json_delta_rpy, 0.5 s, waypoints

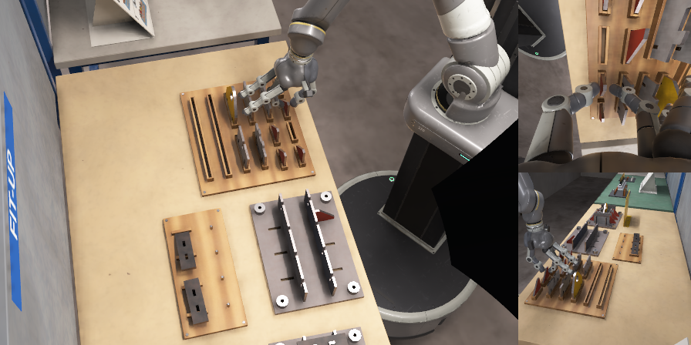R 220 -394 66, 10 -6 -99, 81 -58 12, 15, tips 0 -20 176, 30 124 157, 0 18 178, -30 122 159. Base. Camera 1134 242 1477, -41 -33 -85, -66 75 3

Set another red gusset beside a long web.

{"arm": {"position": {"x": -0.2, "y": 0.8, "z": -9.9}, "rotation": {"roll": -0.3, "pitch": 0.0, "yaw": -0.1}, "thumb": {"thumb_x": 0.0, "thumb_y": -0.1, "thumb_z": 0.0}, "index": {"index_x": 0.0, "index_y": 0.1, "index_z": -0.1}, "middle": {"middle_x": 0.0, "middle_y": 0.1, "middle_z": 0.0}, "ring": {"ring_x": 0.0, "ring_y": 3.5, "ring_z": -3.4}}, "base": {"forward": -0.1, "left": 0.0, "turn_left": 0.0}}
